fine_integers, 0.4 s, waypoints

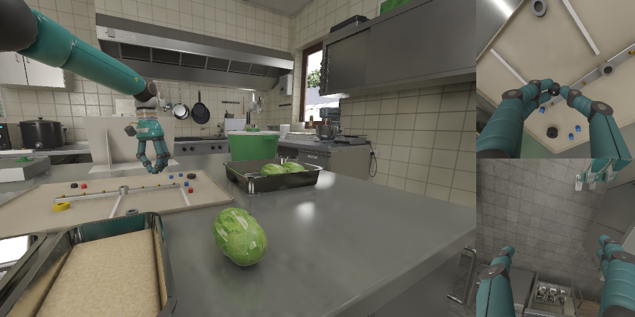R 385 -456 444, 0 0 -100, 0 100 0, 126, tips 0 -75 146, 12 74 147, -12 74 147. L 406 669 93, 3 -5 -100, -44 90 -6, 10, tips 0 15 145, 12 -11 146, -12 -14 146. Base. Head 45 10. Camera 173 66 227, 70 70 -17, 71 -71 0
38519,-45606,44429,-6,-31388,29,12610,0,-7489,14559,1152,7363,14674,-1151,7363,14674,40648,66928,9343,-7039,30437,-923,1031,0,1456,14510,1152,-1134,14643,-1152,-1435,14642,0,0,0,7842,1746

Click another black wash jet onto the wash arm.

38520,-45614,44416,-5,-31373,32,12610,0,-7489,14559,1151,7363,14674,-1152,7363,14674,40552,66987,17947,-7041,30433,-937,0,0,883,14312,1152,-785,14473,-1151,-934,14456,8,-6,0,7841,1747
